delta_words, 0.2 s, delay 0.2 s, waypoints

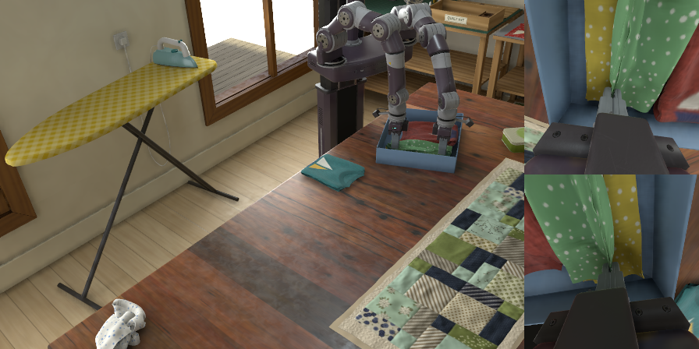R 458 1167 1863, 1 100 0, -36 0 -93, 3. L 632 1168 1795, 0 100 0, 37 0 93, 5. Base. Camera 1214, -5 56 83, 100 9 0

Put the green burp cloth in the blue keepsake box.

R left 6 down 14 near 14 tipaway 0 close 3 L left 6 down 16 near 16 tipaway 0 open 2 B500500500
